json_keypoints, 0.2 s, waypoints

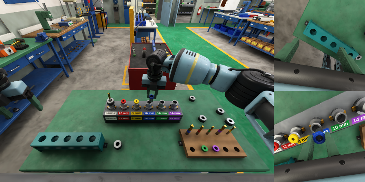R 507 -80 192, 1 0 -100, -17 -99 0, 27. L 352 440 260, 1 1 -100, 35 -94 0, 90. Base. Head 0 42. Camera 94 1 599, 74 0 -67, 0 -100 0
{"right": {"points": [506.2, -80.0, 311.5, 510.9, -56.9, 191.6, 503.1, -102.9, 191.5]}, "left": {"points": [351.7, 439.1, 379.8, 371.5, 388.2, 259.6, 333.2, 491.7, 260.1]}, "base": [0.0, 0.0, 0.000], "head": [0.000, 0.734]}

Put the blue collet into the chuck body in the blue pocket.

{"right": {"points": [510.3, -71.8, 308.9, 515.0, -53.3, 189.1, 509.1, -89.6, 188.9]}, "left": {"points": [351.5, 438.0, 380.0, 372.1, 387.1, 259.8, 332.4, 490.1, 260.1]}, "base": [0.3, 0.4, 0.000]}
